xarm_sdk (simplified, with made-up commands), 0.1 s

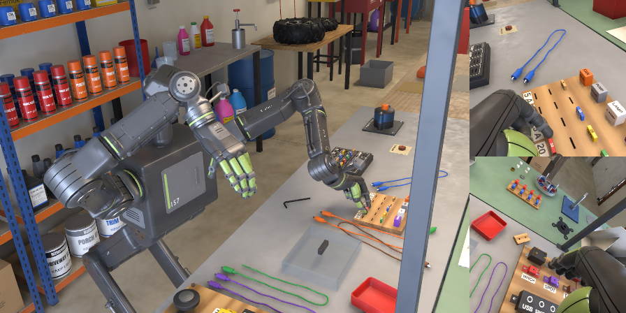R 421 -143 1184, 0 0 -100, 100 0 0, 96, tips 15 -12 123, 21 106 124, 4 106 125, -13 107 122, -28 104 102. L 506 363 891, 47 9 -88, 17 -99 -1, 11, tips 16 -29 125, 15 -66 126, 6 -44 65, -10 -42 57, -22 -41 52. Base. Camera 1031 -797 1676, -61 67 -44, 76 65 -5
right.set_servo_cartesian([421.2, -142.7, 1184.2, -179.9, 0.1, 89.9])
right.set_gripper_position(850)
right.move_thumb(15.0, -12.0, 123.1)
right.move_index(21.1, 105.6, 124.2)
right.move_middle(4.0, 106.3, 125.3)
right.move_ring(-12.5, 106.7, 121.6)
right.move_little(-28.1, 104.4, 102.2)
left.set_servo_cartesian([505.9, 362.8, 891.3, -179.5, -28.6, 9.5])
left.set_gripper_position(97)
left.move_thumb(15.7, -29.2, 124.8)
left.move_index(15.2, -66.5, 125.6)
left.move_middle(6.4, -43.9, 64.8)
left.move_ring(-9.7, -41.8, 57.3)
left.move_little(-21.7, -40.9, 52.2)
base.move(0.0, 0.0, 0.0)

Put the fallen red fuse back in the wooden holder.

right.move_thumb(14.9, -12.0, 123.1)
left.set_servo_cartesian([506.2, 362.4, 892.5, -179.5, -28.6, 9.5])
left.set_gripper_position(152)
left.move_thumb(14.7, -23.3, 124.8)
left.move_index(15.2, -67.8, 125.6)
left.move_middle(6.4, -44.0, 66.9)
left.move_ring(-9.7, -41.8, 60.2)
left.move_little(-21.7, -39.9, 55.2)
base.move(0.0, -0.1, 0.0)
